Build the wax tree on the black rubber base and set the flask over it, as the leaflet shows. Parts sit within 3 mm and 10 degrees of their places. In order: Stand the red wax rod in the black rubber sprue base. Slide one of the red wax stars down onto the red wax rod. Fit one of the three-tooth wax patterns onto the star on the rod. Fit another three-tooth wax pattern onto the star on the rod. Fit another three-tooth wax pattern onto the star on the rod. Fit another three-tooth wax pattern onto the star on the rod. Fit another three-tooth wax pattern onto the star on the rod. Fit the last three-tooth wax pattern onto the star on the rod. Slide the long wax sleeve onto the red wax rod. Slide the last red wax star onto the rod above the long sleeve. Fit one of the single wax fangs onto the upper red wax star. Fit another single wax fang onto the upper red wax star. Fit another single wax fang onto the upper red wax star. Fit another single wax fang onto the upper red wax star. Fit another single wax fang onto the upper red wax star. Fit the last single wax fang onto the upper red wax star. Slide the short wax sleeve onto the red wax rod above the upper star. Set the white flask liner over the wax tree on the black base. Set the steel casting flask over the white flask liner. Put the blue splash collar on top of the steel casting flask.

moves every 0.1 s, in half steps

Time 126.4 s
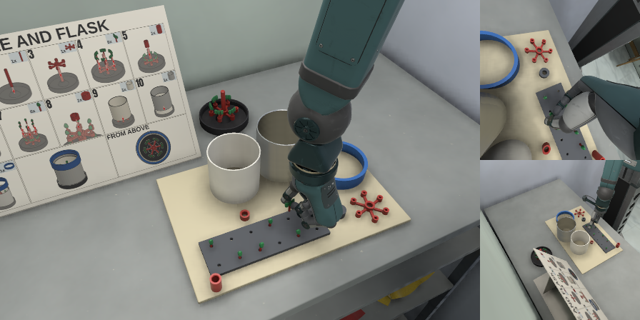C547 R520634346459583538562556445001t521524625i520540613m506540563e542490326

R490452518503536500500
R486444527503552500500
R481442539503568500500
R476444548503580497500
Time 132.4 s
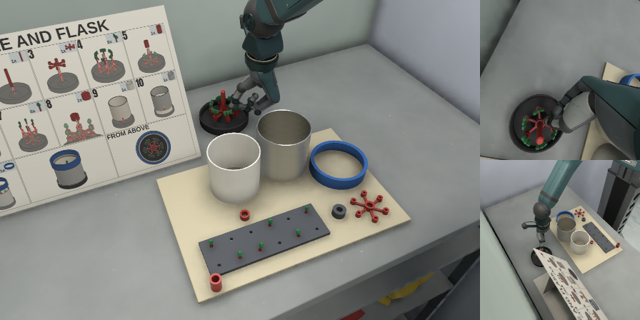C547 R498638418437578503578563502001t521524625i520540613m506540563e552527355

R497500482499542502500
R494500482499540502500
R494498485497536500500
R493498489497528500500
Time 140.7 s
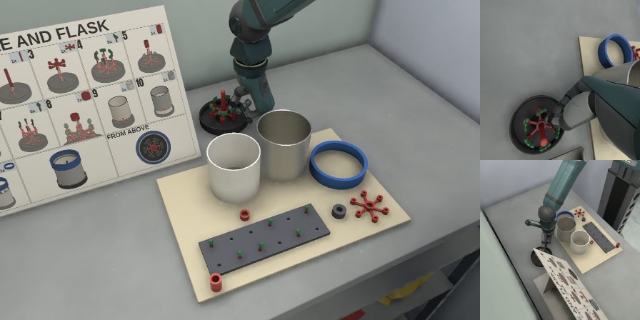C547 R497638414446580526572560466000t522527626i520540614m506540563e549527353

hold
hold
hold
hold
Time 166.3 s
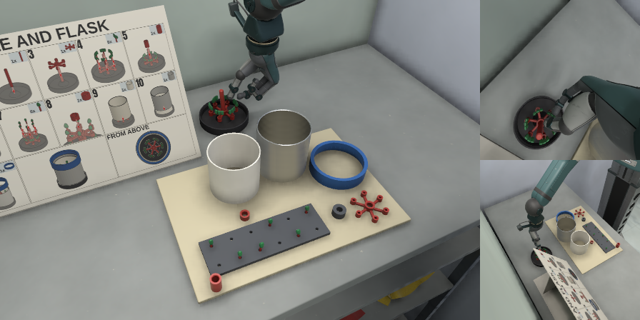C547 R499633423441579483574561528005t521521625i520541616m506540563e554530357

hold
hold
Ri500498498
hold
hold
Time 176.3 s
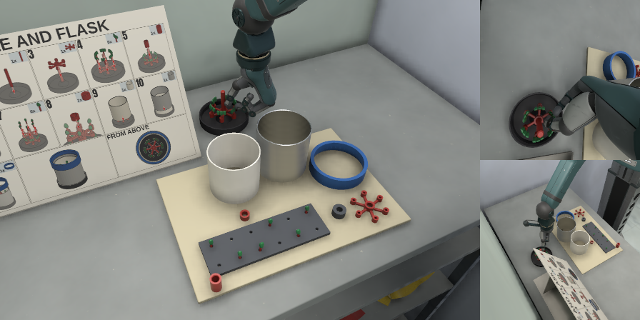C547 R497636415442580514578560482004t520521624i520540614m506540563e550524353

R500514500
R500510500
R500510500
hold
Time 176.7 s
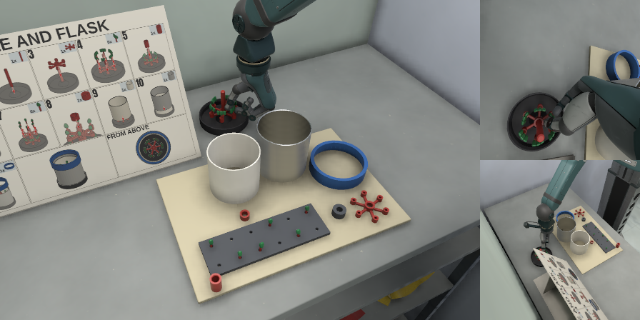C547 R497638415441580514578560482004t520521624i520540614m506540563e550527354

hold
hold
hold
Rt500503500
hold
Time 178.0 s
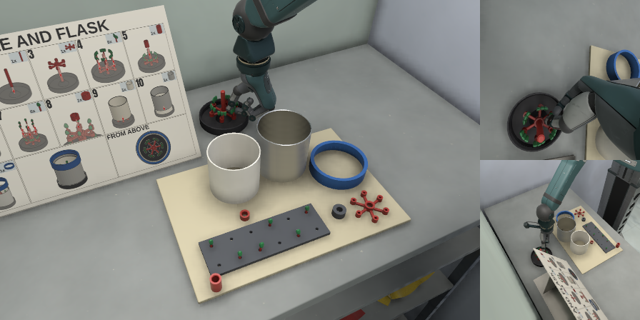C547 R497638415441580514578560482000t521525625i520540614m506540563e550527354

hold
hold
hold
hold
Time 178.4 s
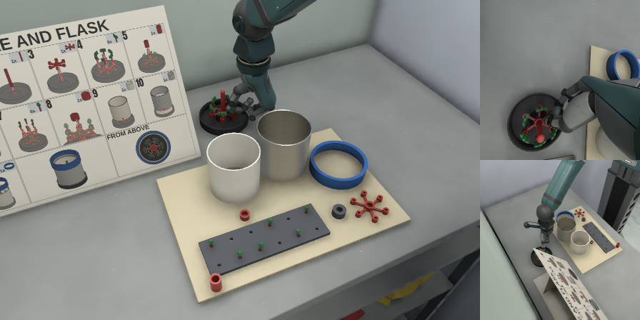C547 R497638415441580514578560482000t521525625i520539614m506540563e550527354

hold
hold
hold
hold
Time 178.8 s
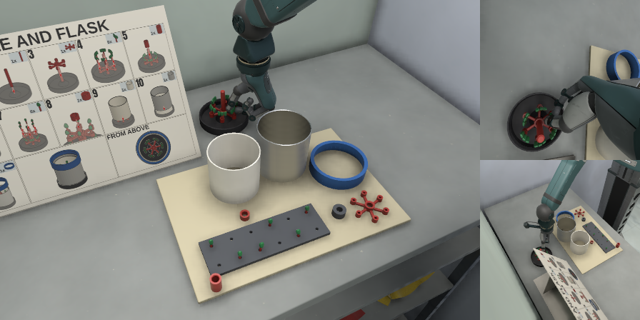C547 R497638415441580514578560482000t521525625i520539614m506540563e550527354

hold
hold
hold
hold
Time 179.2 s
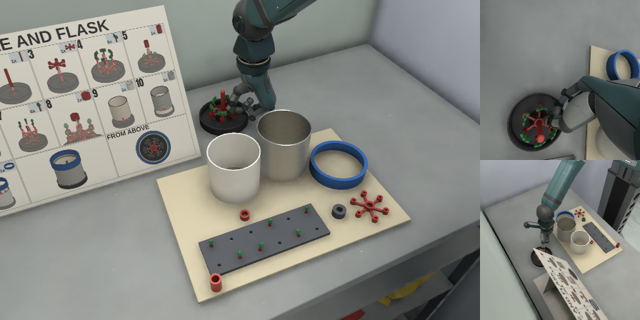C547 R497638415441580514578560482000t521525625i520539614m506540563e550527354

R500498500500514500500
R502498501498522499500
R505498507498506499500
R505500512498482499500
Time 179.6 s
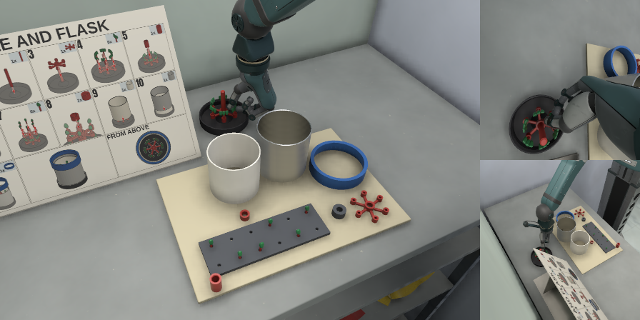C547 R497638416443580517577560477000t521525625i520539614m506540563e550527354

R507500516498466499500
R506500518498460499500
R505500517500460500500
R503500518500460500500
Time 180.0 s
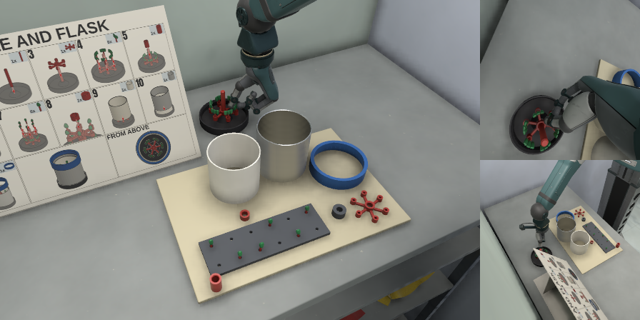C547 R498638419441581499581559499000t521525625i520539614m506540563e552531355

R503500518500460500500
R500500518500460500500
R499500517500460500500
R498500519500460500500
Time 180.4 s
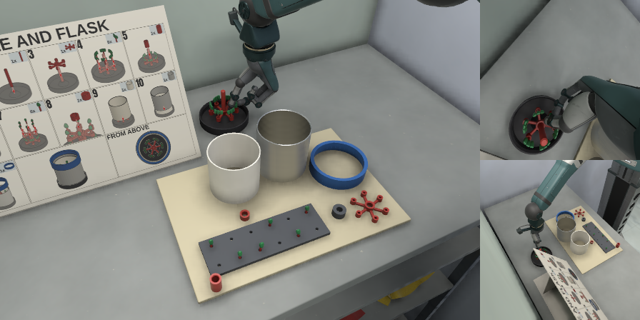C547 R499638422443580481577560522000t521525625i520539614m506540563e554538357

R498502519503462503500
R497502516506462505500
R496500515508466506500
R497500510507474504500
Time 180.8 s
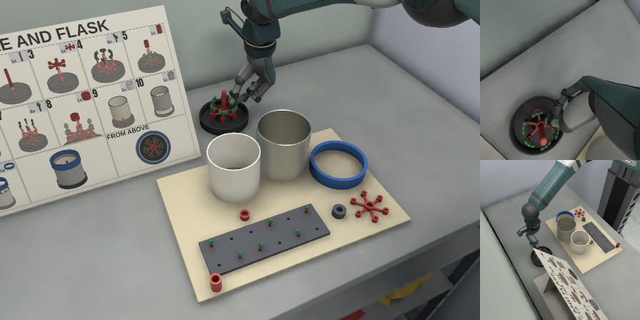C547 R498638425448580470567560543000t521525625i520539614m506540563e555545357

R498500506503484503500
R499500502502494501500
hold
hold
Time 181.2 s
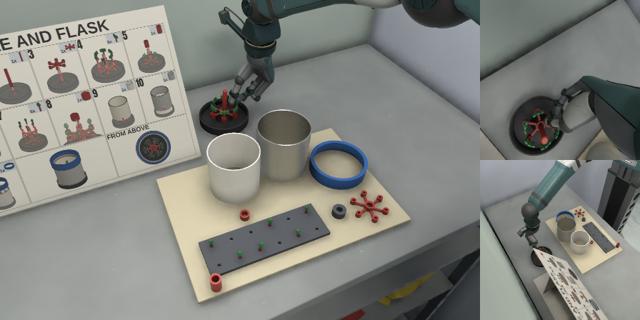C547 R498638425448580469565560547000t521525625i520539614m506540563e555545357

hold
hold
hold
hold
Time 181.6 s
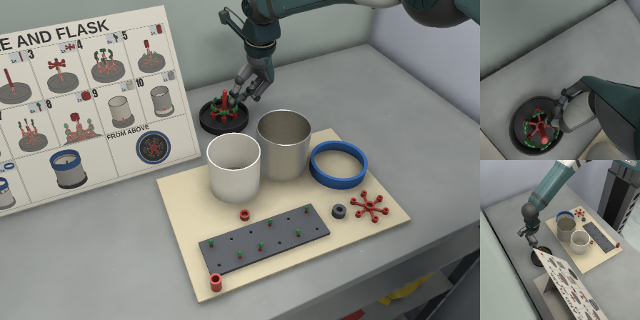C547 R498638425448580469565560547000t521525625i520539614m506540563e555545357

R500500500498502499500
R501498498
hold
R500498500
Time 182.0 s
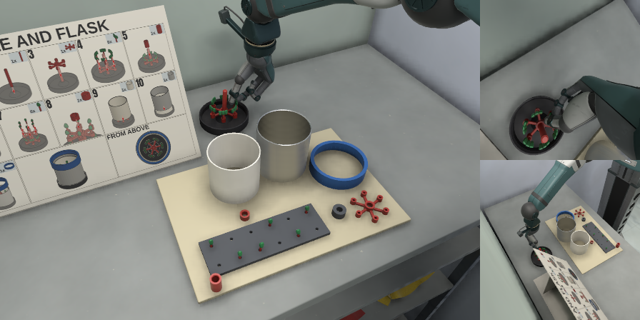C547 R498637425448580469565560546000t521525625i520539614m506540563e555545357

hold
hold
hold
R500500500500502500500
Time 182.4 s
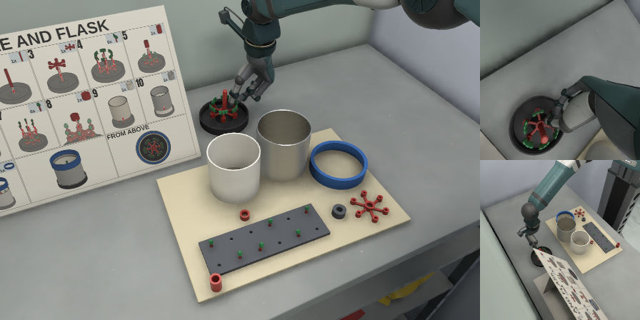C547 R498638425448580469565560546000t521525625i520539614m506540563e555545357

hold
hold
hold
hold
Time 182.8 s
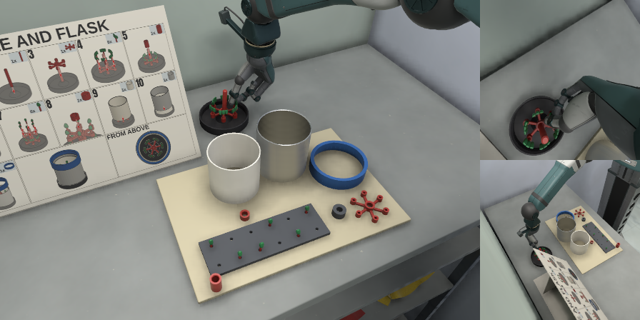C547 R498638425448580469566560545000t521525625i520539614m506540563e555545357

Rt502496500i500501501
Rt503495500
Rt503495500
Rt499495500i500501501
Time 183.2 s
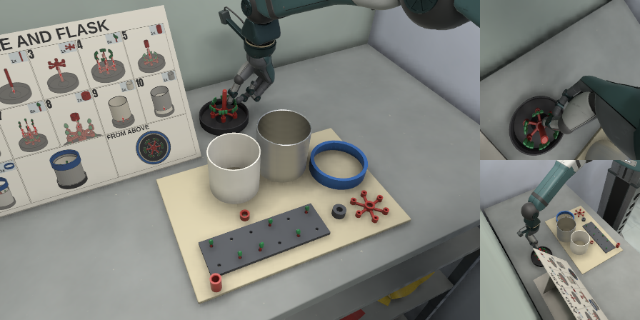C547 R498638425448580469566560545005t524520625i520540615m506540563e555545357

Rt497498500i500501501
Ri500501501
hold
hold
Rt499501500
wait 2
Rt499503500
hold
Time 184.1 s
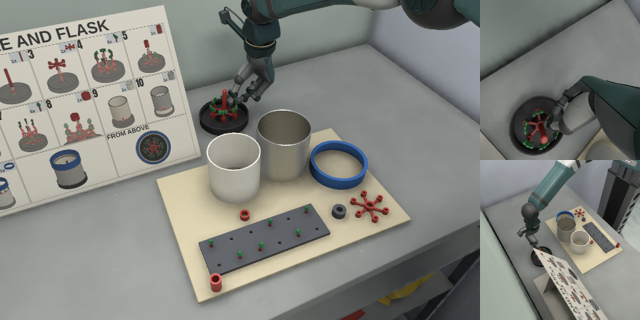C547 R498638425448580469566560545005t520520625i520541616m506540563e555545357

Rt500503500
Rt500503500
Rt500503500
Rt500503500
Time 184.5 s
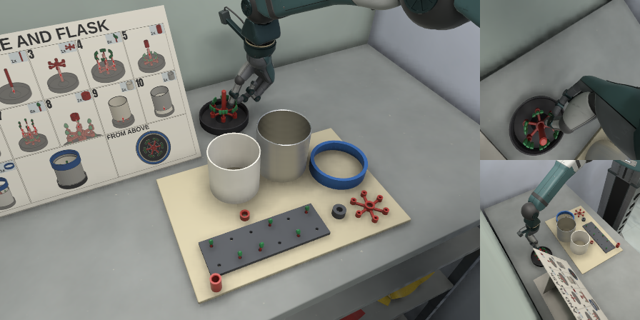C547 R498638425448580469566560545002t520523625i520541616m506540563e555545357

hold
Rt501502500i500501500
Rt501502500
Rt501502500
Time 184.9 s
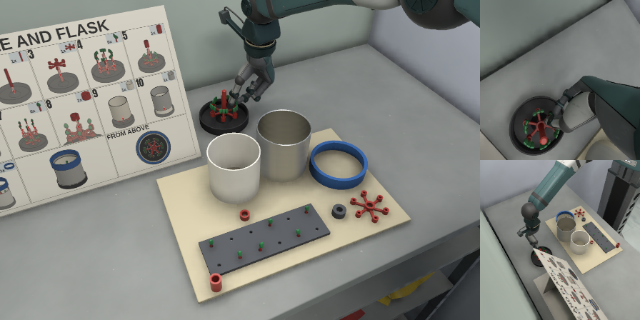C547 R498638425448580469566560545001t521525625i520542616m506540563e555545357

Rt501502500
Rt501502500i500499499
Rt501502500i500498499
hold
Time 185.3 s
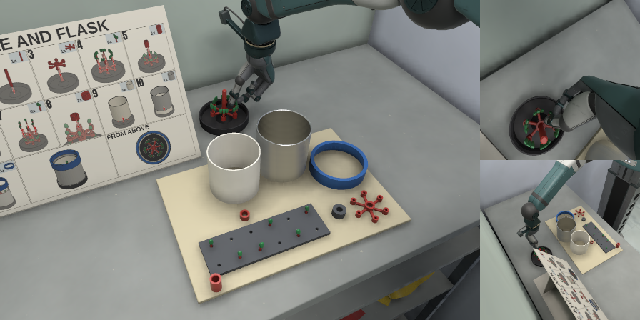C547 R498638425448580469566560545000t521526625i520542616m506540563e555545357

hold
R500498497502496501500
R501498496502492501500t500500501
R501498496502500501500
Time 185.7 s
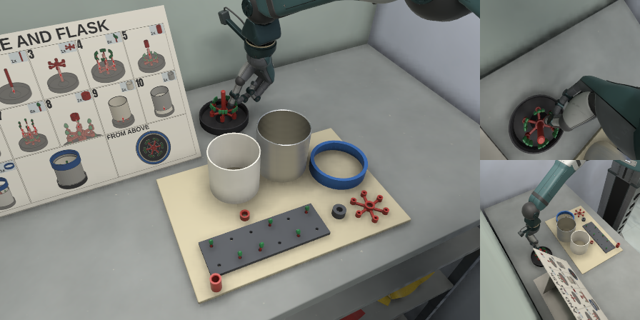C547 R498637424449580468564560548001t521525626i520541616m506540563e555543357

R501498496502508501500
R501498496500508500500t499499499i500500501
hold
Ri500501500
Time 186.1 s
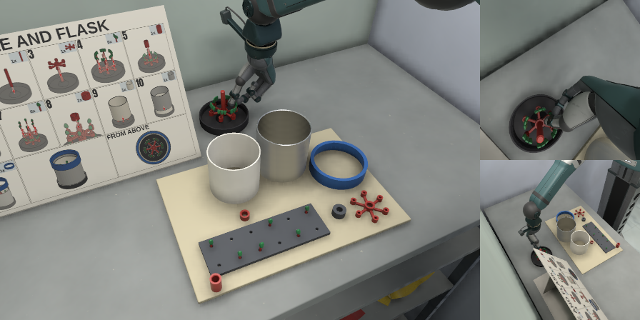C547 R498637424447580471566560545002t521524625i520541617m506540563e555540358

Rt499501499i500501500
hold
Ri500499500
Rt500501500
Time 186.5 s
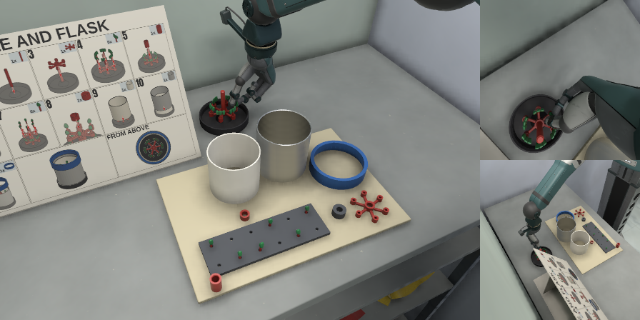C547 R498637424447580471566560545001t520525625i520542616m506540563e555540358

Rt500502500i500499499
Rt501502500
hold
Rt501502500
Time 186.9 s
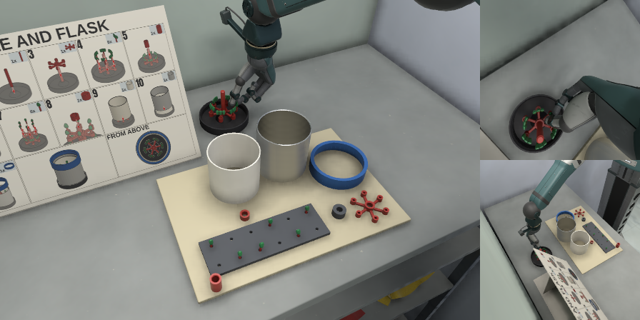C547 R498637424447580471566560545000t521526625i520541616m506540563e555540358

hold
Rt501495500
hold
Rt501495500i500499500
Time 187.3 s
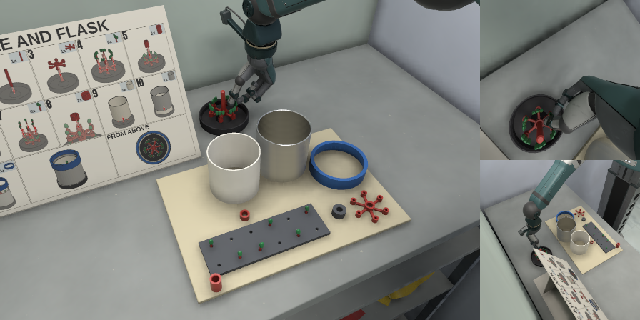C547 R498637424447580471566560545004t522522625i520541616m506540563e555540358

Rt500495500
Rt499497500
Ri500501500
Rt499500500
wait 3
Rt499503500
hold
Rt499503500
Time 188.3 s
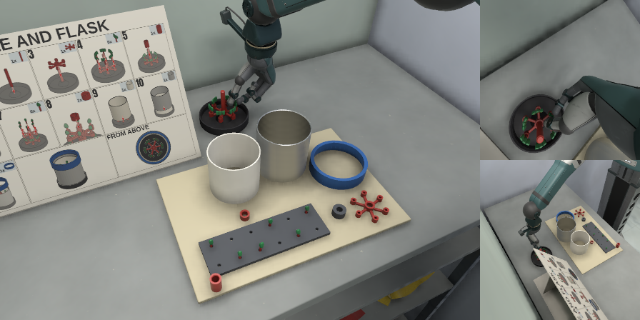C547 R498637424447580471566560545005t520521625i520542616m506540563e555540358

Rt500503500
Rt500503500
Rt500503500
Rt500503500
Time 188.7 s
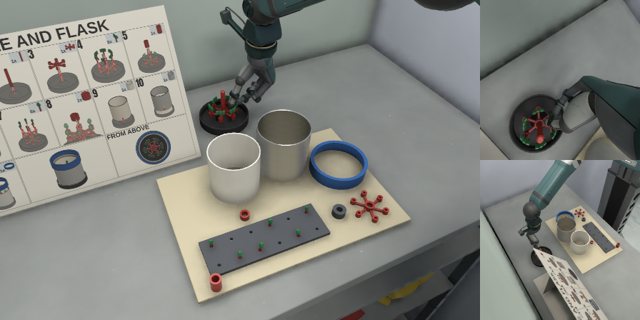C547 R498637424447580471566560545002t520524625i520542616m506540563e555540358

Rt500503500
Rt500503500
Rt501502500i500499500
Rt501502500
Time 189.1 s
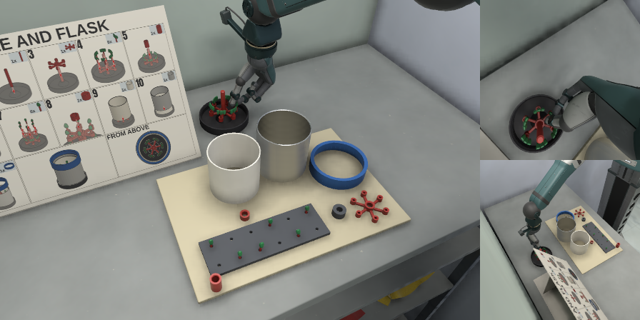C547 R498637424447580471566560545000t520526625i520542616m506540563e555540358

Rt501502500
Ri500498499
hold
Rt501502500
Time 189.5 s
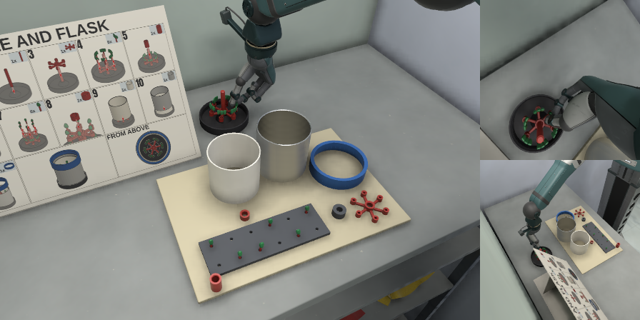C547 R498637424447580471566560545000t521526625i521541616m506540563e555540358

hold
hold
hold
hold
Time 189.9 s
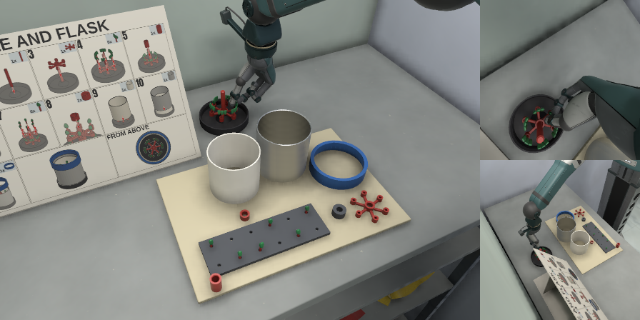C547 R498637424447580471566560545000t521526626i521541616m506540563e555540358

hold
hold
R498500506500492500500
R496498507498486499500
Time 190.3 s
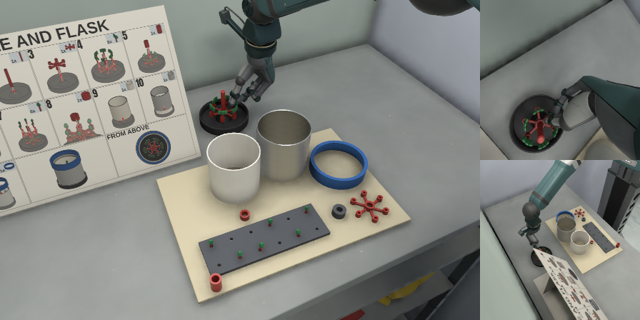C547 R498637424448580470565560546000t521526626i521541616m506540563e555541358

R498498506
R500498503500496500500
hold
R500500500
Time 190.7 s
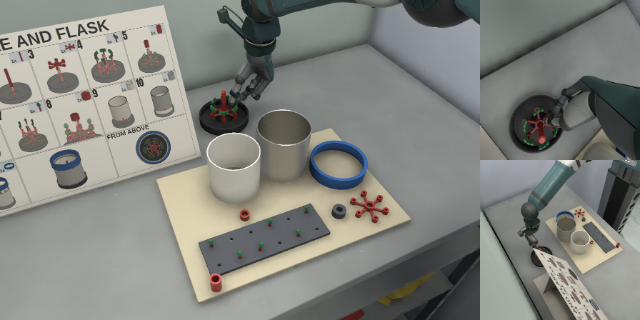C547 R498637425450580467563560549000t521526626i521541616m506540563e555545357

hold
hold
hold
hold
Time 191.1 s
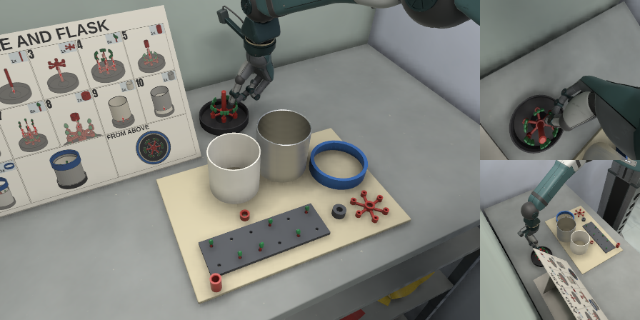C547 R498637425450580467563560549000t521526626i521541616m506540563e555545357

R501500498
R503500497
hold
hold
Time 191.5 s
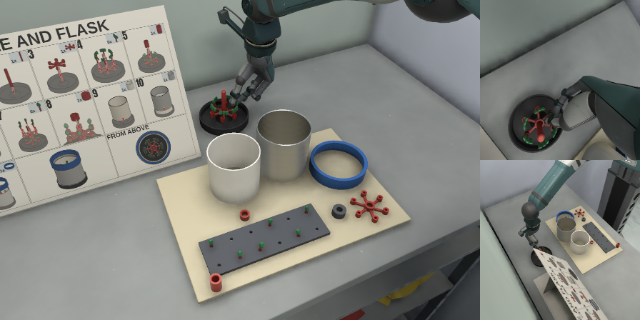C547 R498637424450580467563560549000t521526626i521541616m506540563e555543358

hold
hold
hold
hold
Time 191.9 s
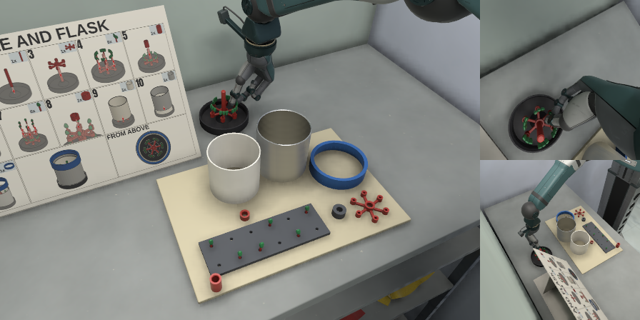C547 R498637424450580467563560549000t521526626i521541616m506540563e555543358

Rt501497500i500500499
Rt503496500
Rt503495500
Rt501496500i500500501
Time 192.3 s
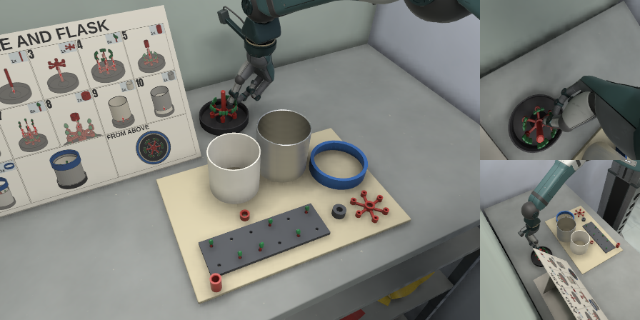C547 R498637424450580467563560549004t524522626i521541615m506540563e555543358

Rt498496500
Rt497497500
Rt497497500
hold
Rt499499500
hold
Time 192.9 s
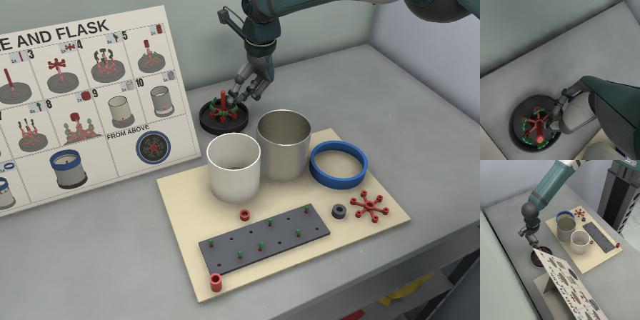C547 R498637424450580467563560549008t520518626i521541616m506540563e555543358

hold
R502498501t500502499
R504496501
R504490501t500502499
R503484503
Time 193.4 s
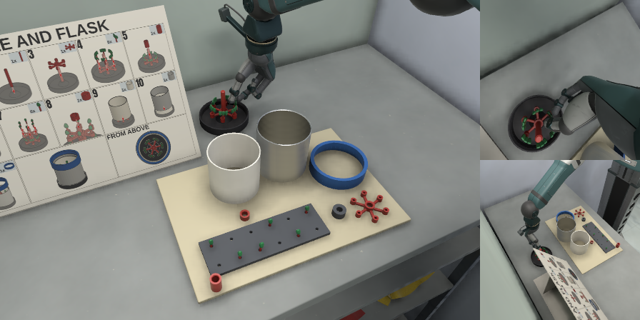C547 R499636424450580467563560549006t520520625i521541616m506540563e555541358

R502472501
R500458500
R501444498
R501438498
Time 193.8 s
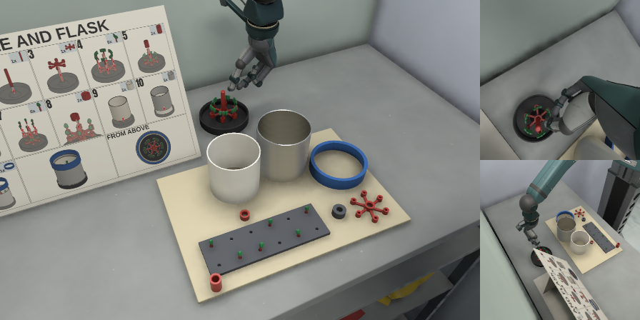C547 R499626425450580467563560549005t521520625i521541616m506540563e555533358

R502444501
R500458500
R500478500
hold
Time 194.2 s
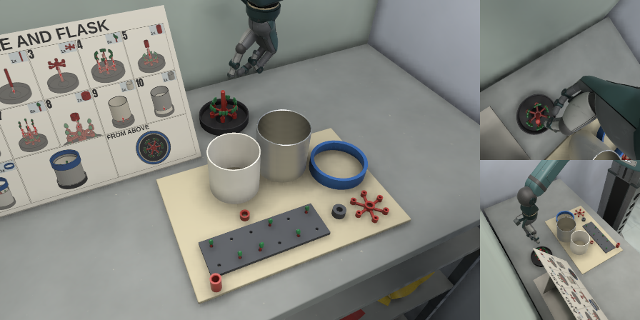C547 R499619425450580467563560549005t521520625i521541616m506540563e556525358

hold
Rt495499500i501508505
Ri502514507
Ri501515507
Rt498500500i499516506
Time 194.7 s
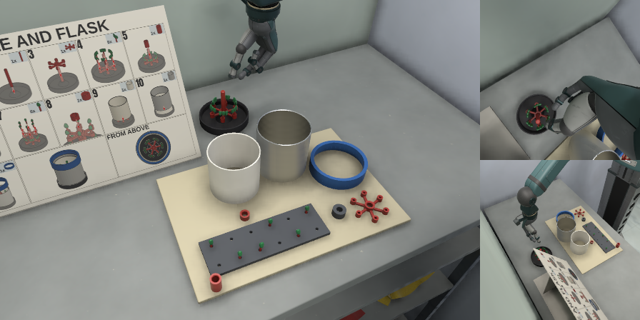C547 R499619425450580467563560549012t516520624i522553623m506540563e556525358

Ri498516504
Ri498517503
Ri499517502
Ri500517501
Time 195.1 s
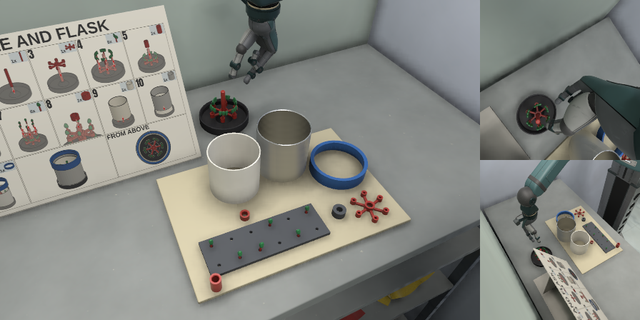C547 R499619425450580467563560549023t515520624i520576628m506540563e556525358

Ri500517500
Ri500517499
Ri500514498
Ri500511498
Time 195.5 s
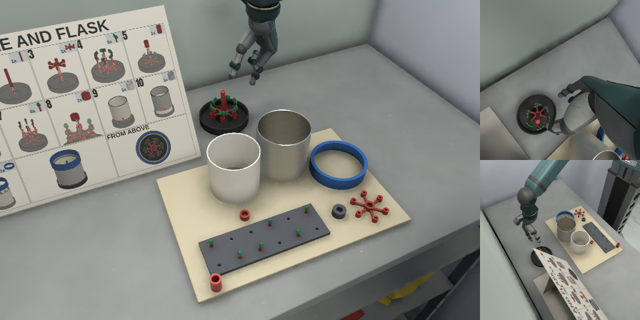C547 R499619425450580467563560549033t515520624i521596627m506540563e556525358

R500496497i501509498
R498486490502494501500
R491474480505486504500i500505499
R483468458511470506500
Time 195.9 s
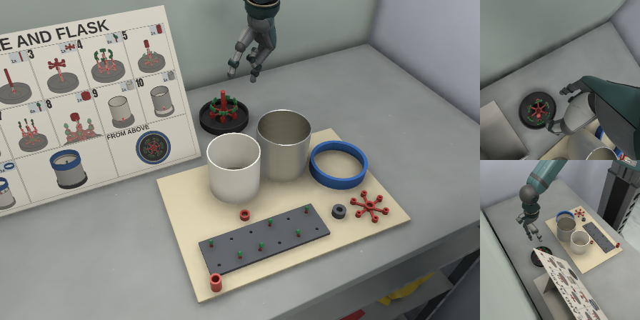C547 R497616422451580465559560555037t515520624i521604625m506540563e555520357

R478470438515454507500
R479476428522438508500
R481486428528428507500
R488500439532422505500
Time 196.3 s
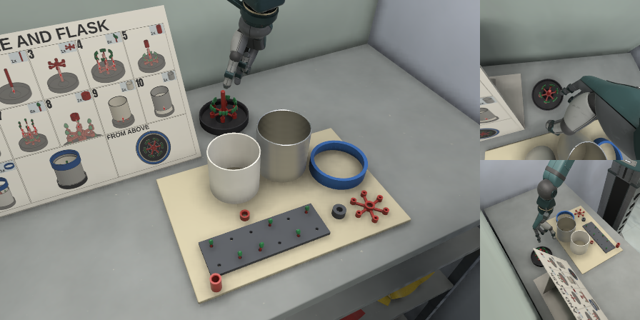C547 R494612407464584460522550584037t515520625i521604625m506540563e554502349

R489516450533420501500
R483534460534420497500
R476548470535420495500
R489550486539424493500
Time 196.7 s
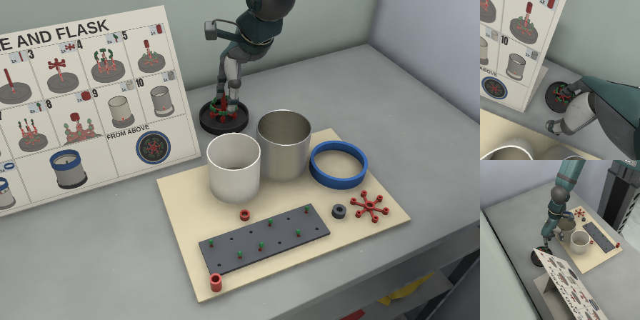C547 R492618400486593466476530592037t515520625i521604625m506540563e552499346

R507544501539432493500
R530534517538446492500
R542524524533460494500
R538522520525474495500
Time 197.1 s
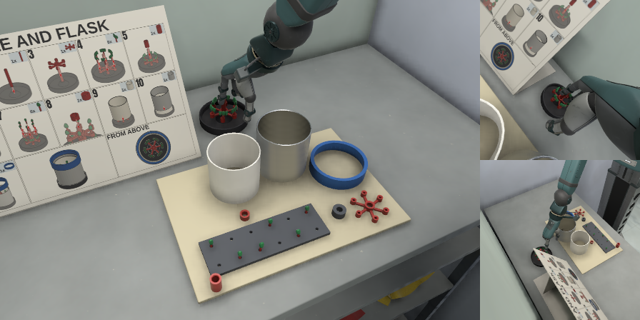C547 R498626404501600492439507579037t515520625i521604625m506540563e552502347

R524522515514486496500
R512516507
hold
R502500501502500501500
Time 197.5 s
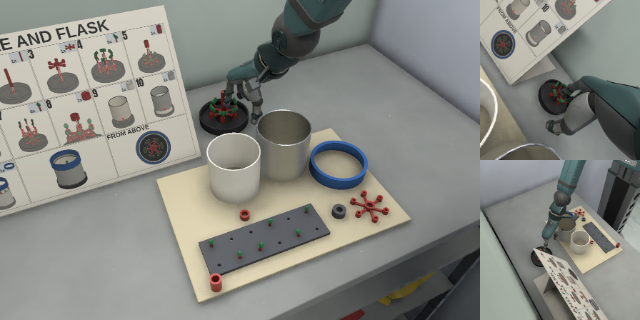C547 R500629406503600496436505577037t515520625i521604625m506540563e553503349

hold
hold
R499506502
R499510502
